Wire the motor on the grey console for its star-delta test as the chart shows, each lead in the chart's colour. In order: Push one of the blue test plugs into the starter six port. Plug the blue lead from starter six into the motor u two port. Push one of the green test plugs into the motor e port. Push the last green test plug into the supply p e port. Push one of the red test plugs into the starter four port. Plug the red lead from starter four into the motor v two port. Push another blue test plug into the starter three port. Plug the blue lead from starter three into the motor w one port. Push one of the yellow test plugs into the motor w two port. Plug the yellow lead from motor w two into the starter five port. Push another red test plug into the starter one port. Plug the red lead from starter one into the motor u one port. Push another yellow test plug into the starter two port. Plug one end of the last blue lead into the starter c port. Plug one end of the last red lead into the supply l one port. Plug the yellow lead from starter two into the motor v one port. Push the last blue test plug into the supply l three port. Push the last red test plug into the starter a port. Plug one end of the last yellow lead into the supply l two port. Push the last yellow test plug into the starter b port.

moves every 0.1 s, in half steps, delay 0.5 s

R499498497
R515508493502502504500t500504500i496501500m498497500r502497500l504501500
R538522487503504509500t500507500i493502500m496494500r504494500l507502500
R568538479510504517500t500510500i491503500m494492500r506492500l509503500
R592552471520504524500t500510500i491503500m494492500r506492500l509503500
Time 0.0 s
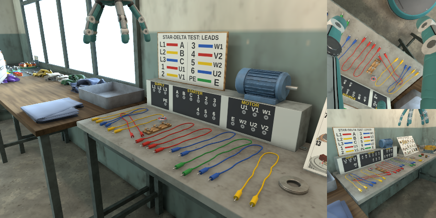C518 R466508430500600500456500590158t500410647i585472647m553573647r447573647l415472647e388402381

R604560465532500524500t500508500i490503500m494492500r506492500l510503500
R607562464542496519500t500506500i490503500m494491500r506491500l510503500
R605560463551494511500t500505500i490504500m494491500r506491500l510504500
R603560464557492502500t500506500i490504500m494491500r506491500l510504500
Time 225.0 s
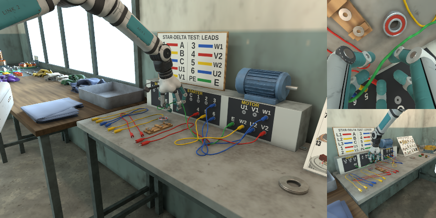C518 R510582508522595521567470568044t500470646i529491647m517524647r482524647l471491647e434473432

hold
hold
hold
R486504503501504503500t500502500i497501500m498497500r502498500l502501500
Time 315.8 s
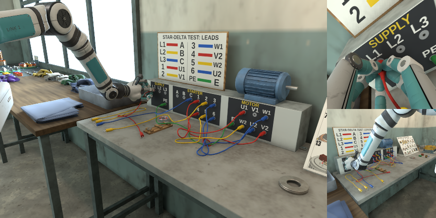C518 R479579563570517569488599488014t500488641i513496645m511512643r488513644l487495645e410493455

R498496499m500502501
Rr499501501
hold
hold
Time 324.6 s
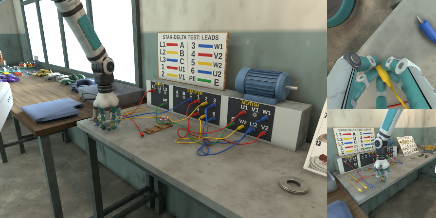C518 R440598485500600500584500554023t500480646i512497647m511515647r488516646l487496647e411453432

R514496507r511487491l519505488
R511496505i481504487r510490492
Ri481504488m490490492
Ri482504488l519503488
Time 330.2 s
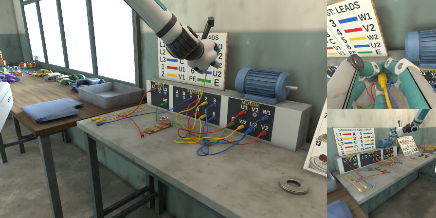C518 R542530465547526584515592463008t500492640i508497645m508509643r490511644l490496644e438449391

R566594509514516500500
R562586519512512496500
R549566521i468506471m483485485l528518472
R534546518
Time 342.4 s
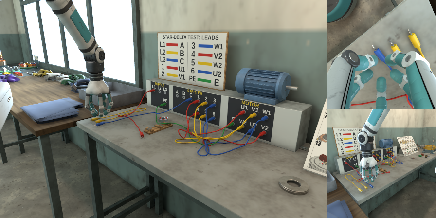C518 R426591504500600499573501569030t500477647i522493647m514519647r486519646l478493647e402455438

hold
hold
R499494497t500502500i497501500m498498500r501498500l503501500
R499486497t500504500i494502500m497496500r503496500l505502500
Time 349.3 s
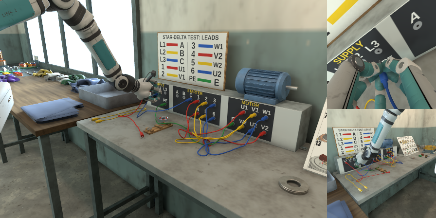C518 R491579545563540566471592472008t500492641i510497645m510510643r490510643l491496645e418476445

R508498503
R508496503
R507496505i468509473m481481481r521482480
R507496505
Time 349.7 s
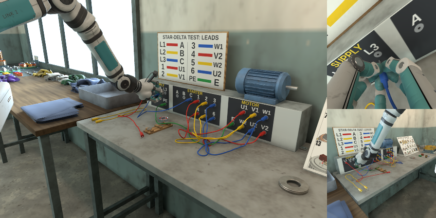C518 R492579545563540566471592472008t500492641i510497645m510510643r490510643l491496645e419477445

R507498505
R507496505
R507496505
R508496506
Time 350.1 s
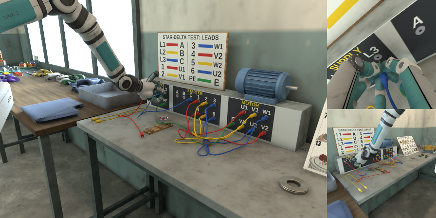C518 R493579547563540566471592472008t500492641i510497645m510510643r490510643l491496645e419478445

R510498507
R510498507
R512498508
R512496508
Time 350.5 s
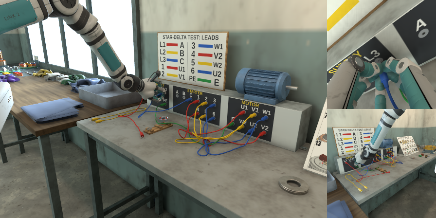C518 R495579548563540566471592472008t500492641i510497645m510510643r490510643l491497645e420479445

R514498512i468508472m480480479l530512474
R515498513
R519498515t500512492i469509474m482478479r518478480l530509474
R520498516
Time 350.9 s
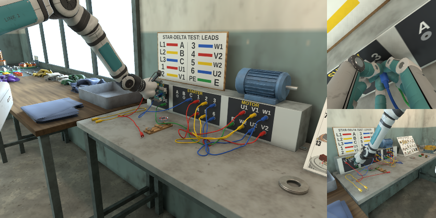C518 R496579549563540566471592472008t500492640i510497645m510510644r490510643l491497645e420481446

R524498519
R503500499500500500500
hold
hold
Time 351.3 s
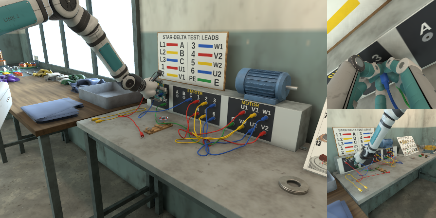C518 R497579550563540566471591472008t500493640i510498644m510510643r490511643l491498645e421482446

hold
hold
hold
R502500497503500499500t500510493i473508479m484481483r516482483l527508479
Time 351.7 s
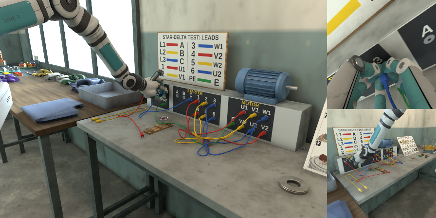C518 R497579550563540566471592472008t500493640i510498644m510510644r490510643l491497644e421482446

R499500494t500504497i488504493m493491494r507492494l512504493
Rt500500499i499500500m499500500r501500500l500501500
R497498493t500500499i500500499m500501500r500501500l500500499
R486496481t500500499i500500499l500500499
R469492467499502502500t500500499i500500499m500500499r500500499l500500499
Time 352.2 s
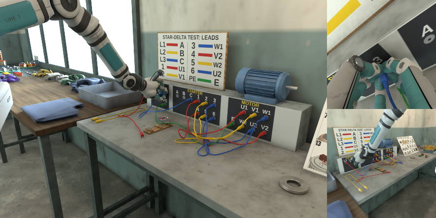C518 R497579550563540566471592472008t500493640i510498645m510510644r490510643l491497645e421482446

R451474447499506504500t500499500i501500499m501501499r500501499l499500499
R441458433502514508500t500497501i503499500m502502500r499503500l497500499
R447458422503532517500t500493503i508497501m502504501r499504501l493498500
R458464416504546522500t500491504m501504502r499504502l493498501
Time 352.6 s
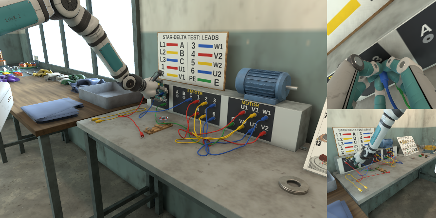C518 R497579550563539567472592473012t500491641i512497646m511512645r488511645l488496646e421481446

R469472418505554528500t500492504i506497501m501504502r499504502l494498502
R480482423509558530500t500494503
R486488428509558530500i502499501r500502501l498499501
R487490430509558533500t500498501
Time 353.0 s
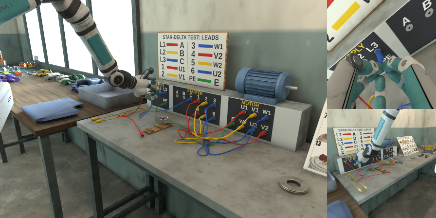C518 R486573537566542562465590476015t500489641i513497645m512513644r488513644l486496645e416469442

R490492433511560537500
R494494435514560539500
R496498434517562543500l499500500
R498504436517562546500
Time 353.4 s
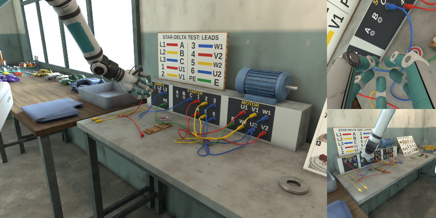C518 R481569519576555535442581500027t500479646i520494646m513517646r487517646l480494646e407457437

R499508434519562547500
R498518433519564550500
R498526433522564554500
R499540431523564555500
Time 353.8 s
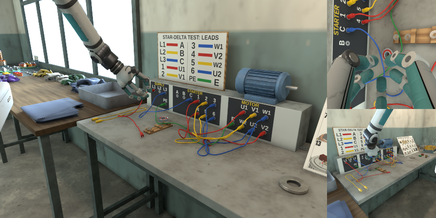C518 R479568504568573509430561536028t500478646i521494647m513517646r487518646l479493647e405451433

R497550430520562552500
R497548440515548542500
R498536457511532527500
R497520476505516513500
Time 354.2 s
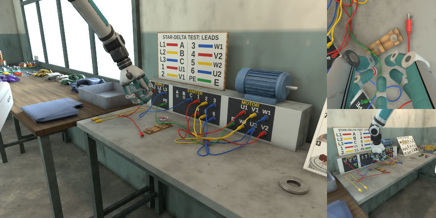C518 R477572490538592495440529575028t500478646i521494647m513517646r487518646l479493647e410449427

hold
hold
hold
R504526491497498501500
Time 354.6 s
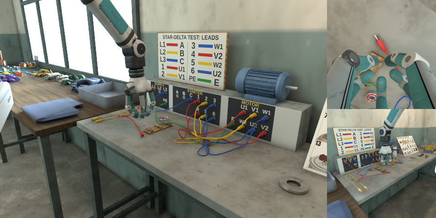C518 R476583476504600500470501595028t500478646i521494647m513517646r487518646l479493647e421451422

R507554486
R506562487
R501552491500498500500
R499542494
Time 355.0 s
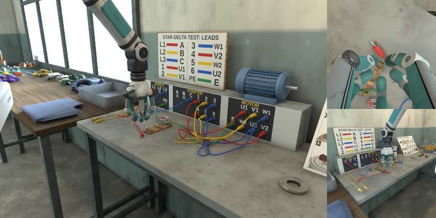C518 R475584475500600501474499596028t500478646i521494647m513517646r487518646l479493647e423452421

R499530497
R499514497
hold
R499500497
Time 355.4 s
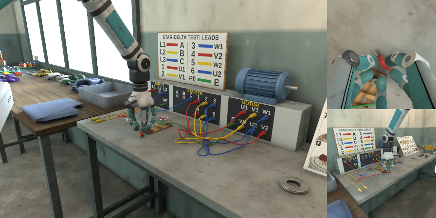C518 R477595473500600500473500596028t500478646i521494647m513517646r487518646l479493647e427457423

Rt500499501
Rm500501500
R499496497t500503500i496501500m498498500r502498500l504501500
R499488497t500504500i495501500m497497500r503497500
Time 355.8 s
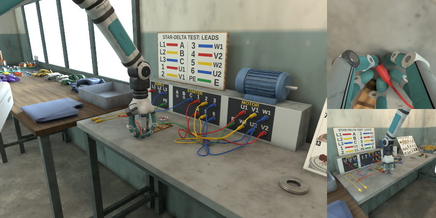C518 R477601473500600499472500596028t500478646i521494647m513518646r487518646l479493647e430461425

R499484497t500505500i495501500r503496500l505501500
R499484497t500504500i495502500m500501500r500501500l505502500
R499488497t500499500i495502500r500501500l505502500
Ri495502500l505502500
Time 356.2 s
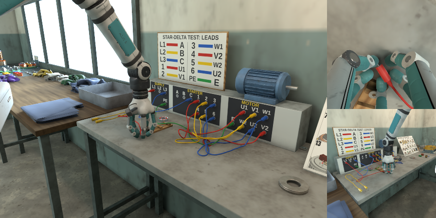C518 R477601473500600499472500596028t500478646i521494647m513518646r487518646l479493647e430461425

Ri494502500l505502500
Ri494502500l506502500
Rt500502499i496501498m498497499r503496498l504501498
Rt500503499i496501497
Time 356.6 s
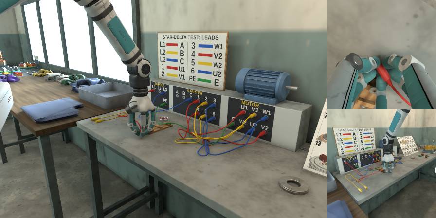C518 R477598472500600500472500596024t500482647i515495647m513517647r488517647l484495647e429460425

Rm498497498
Ri496501497
hold
R498496503t500504498i491502495m495494497r505494496l509502495
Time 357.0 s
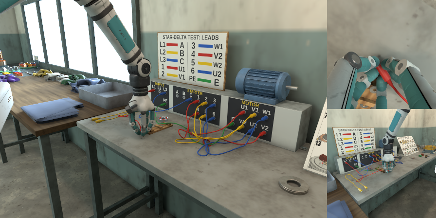C518 R477598472500600500472500596026t500480647i512497649m513518647r487517647l487497648e429459424

R495496511t500509495i485505490m491489493r509488492l515504490
R493496514t500512493i480506486m488486490r512485489l519506487
R494496515t500510494l519505487
R496496509t500506497i483505489l516505489
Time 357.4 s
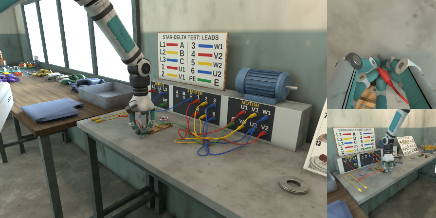C518 R477598473500600500472500596022t500483646i512497647m513516646r488515647l487496647e429459424

Ri483505489
hold
hold
hold
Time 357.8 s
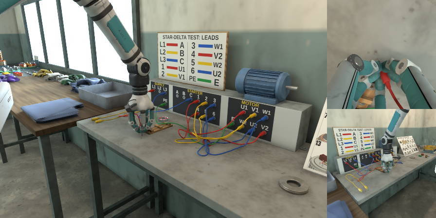C518 R476598475500600500472500596012t500489642i509498645m511511644r489511644l491497645e428460425

hold
Rt500503498i486504491m492493494r510492493l513504492
R498494499t500496502i495501498m497500500r504499499l504501498
R497478501t500495503i498500499m499502501r503501500l502500500
R498460503t500496502m498502500r503501500l502500499
R498452503
R498456503t500508495i485504490m490490492r511490491l514504490
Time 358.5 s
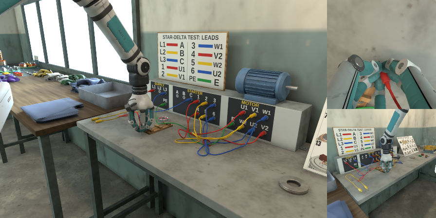C518 R476598476500600500472500596012t500490643i509498645m511511644r489511644l491497645e428460426

R499472502t500517489i474508479m483480482r518479481l525508480
Rt500520486i469510473m480476477r521475475l529510474
Rt500512492i477507482m484483485r517482484l522507483
Rt500505497i488503492m492492494r509491493l510502493
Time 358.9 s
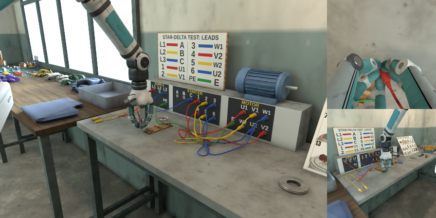C518 R475592477500600500472500596018t500485645i510497646m512513645r488513646l490497646e426458425

Rt500499501i497500498m498498499r503497498l502500499
R495508494t500494504i505498504m504504505r498504504l493498505
R487522487t500497503i503499503m502502504r499501503l496499504
R486534474t500499502i501500502m501500503
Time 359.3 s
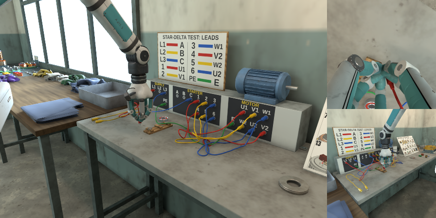C518 R475587478500600500472500596007t500490642i504500642m508509642r492509643l496500641e425455423

R491542460t500502501i497501502m499497501r502497500l501501501
R496538456t500503500i496501502m498496500r502496499l503501501
R501526460t500504500i495501502m498495500r503496500l504501502
R504512473t500505500m497495500r503496500l505502502
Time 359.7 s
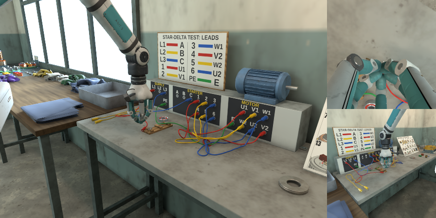C518 R475589477500600500472500596014t500485645i508498645m507513645r490512646l492498645e425455424

Rt500506499m497494499r503495499
R499498497501500498500t500507499m496492501r504493500
Rt500508498m496492500r505492500
Rt500506498i495502498m495492499r505492499l504502498
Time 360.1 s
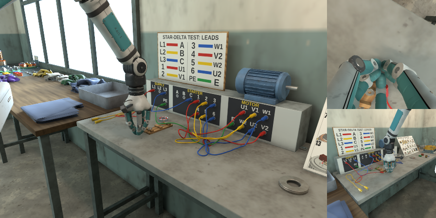C518 R473598469500600500472500596012t500486647i508498649m507512647r491511647l492497647e427456423

Rt500508495i490503495m493488494r506491492l509503495
Rm493488494
Ri491504495m493489494r506491492l508503496
Rr506491494l508503496
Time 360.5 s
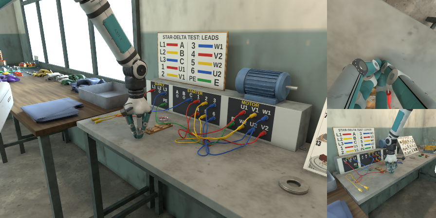C518 R474599467500600500472500596009t500487649i508497651m506510651r492510650l493498651e428457422

R500498500i492504496r505491495
Rm493490494
Rt500507496i492504496
Rm493490494l509503496
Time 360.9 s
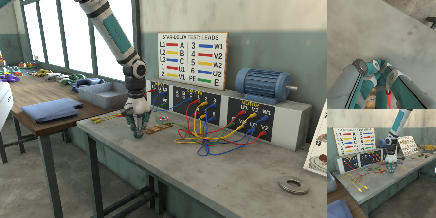C518 R474599467500600500472500596007t500488648i507497651m504508651r492510649l494498650e428456422

Rt500506497i494504497m493490495r505492495
Rt500499498i502501499m497497498r500498497l501500499
Rt500487499i516496499m506509498r492509498l487496499
Rt500481498i525493497m513518498r488515498l475492499
Ri523494497m514518498l478493497
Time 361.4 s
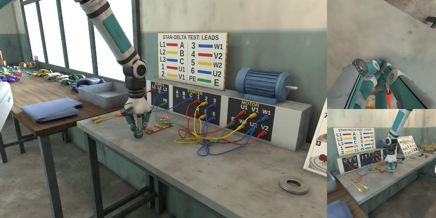C518 R474599467500600500472500596007t500488648i507497651m504508651r492510649l494498650e428457422

Rm509512497
Ri506498499m504504498r498504500
hold
Ri499500500m502501500
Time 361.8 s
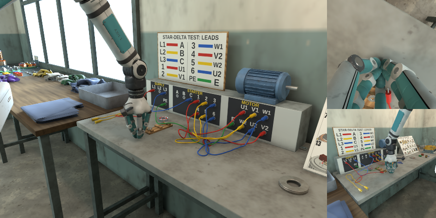C518 R474599467500600500472500596017t500480647i513496650m505510650r488513647l491496649e428457422

Rt500501501r501501500
hold
Rt500501500
R499496497
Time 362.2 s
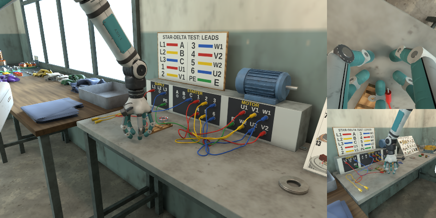C518 R474599467500600500472500596046t500468646i532490647m516525647r480525647l471490647e428457422

R499486497i499500500m501500500r501500500
R499476497
R499468497
R499464497
R499476497
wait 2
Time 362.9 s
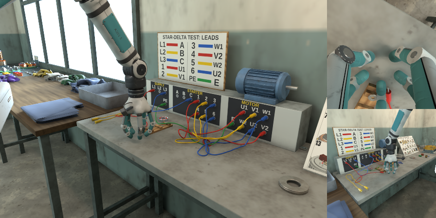C518 R474598467500600500472500596046t500469647i530491647m517525647r481525647l471490647e427456422

hold
R496482502t500502500i497501500m498497500r502498500l503501500
R494464508t500505500i494502500m497495500r503495500l505502500
R493460510r503495500l505502500
